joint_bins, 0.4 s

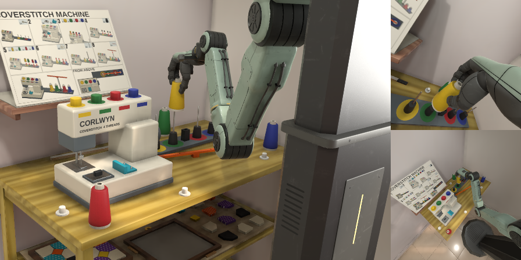R joints 22 25 116 11 -85 -8, 692 -183 262, 34 -6 -94, 93 -15 34, 39, tips 20 23 149, 31 81 150, 8 81 149, -14 51 68. Torso joints 594. Base. Camera -598 759 615, 74 -60 -31, -61 -79 6

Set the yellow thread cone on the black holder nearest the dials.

110 131 124 128 129 127 55 128 128 128 128 128 128 128 128 128 128 128 128 128 128 128 128
